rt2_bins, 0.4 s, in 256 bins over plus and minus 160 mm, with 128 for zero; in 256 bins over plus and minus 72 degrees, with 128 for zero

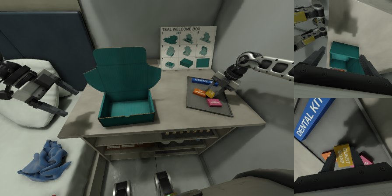R 456 -463 33, 17 20 -96, -79 -56 -26, 42. L 427 228 133, -3 -50 -87, 100 -6 0, 100. Base. Head -11 46. Camera 119 -16 415, 68 -14 -72, -20 -98 0

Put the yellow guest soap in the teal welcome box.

0 126 140 172 127 128 130 164 128 128 128 128 128 128 23 128 128 128 128 128
